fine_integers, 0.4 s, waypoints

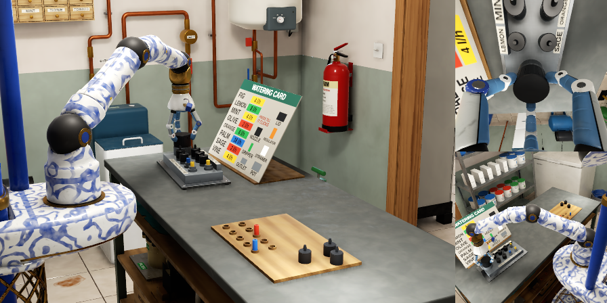R 510 406 106, 0 0 -100, -84 55 0, 54, tips 0 -35 146, 31 17 146, -29 17 146. Base. Camera -233 -1672 620, 39 89 -25, 91 -41 -2
51026,40587,10591,-14924,27630,78,5373,0,-3516,14617,3137,1699,14614,-2943,1654,14623,0,0,0

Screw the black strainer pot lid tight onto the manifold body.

50999,40661,10545,-1509,31383,46,3898,0,-2631,14371,2032,1228,14285,-1927,1101,14329,10,4,2
